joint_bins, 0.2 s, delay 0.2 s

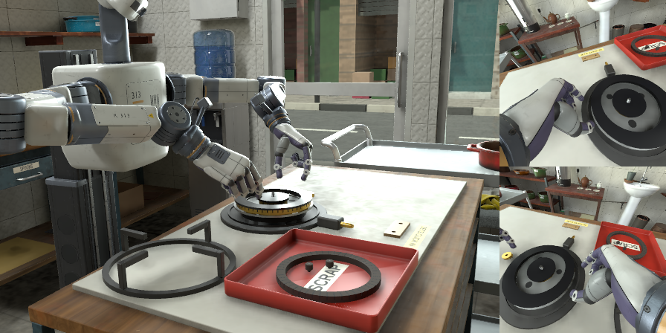R joints 99 70 -105 135 50 -49 100, 479 -164 102, 8 52 -85, 99 -16 0, 37, tips 15 10 124, 15 79 126, 6 44 74, -10 40 66, -21 39 59. L joints 85 48 -89 123 52 -60 92, 514 61 86, -1 -42 -91, -100 3 0, 32, tips 15 -15 124, 15 -79 126, 6 -43 74, -10 -40 66, -22 -39 59. Torso joints 643. Base. Camera 895 -1125 406, -38 90 -23, 92 38 -3

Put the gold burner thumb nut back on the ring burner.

131 134 130 121 155 129 96 44 128 132 128 128 128 128 128 128 128 128 128 128 128 128 128 134 118 120 120 126 108 116 76 128 130 128 128 128 128 128 128 128 128 128 128 128 128 128 128 128 128 128
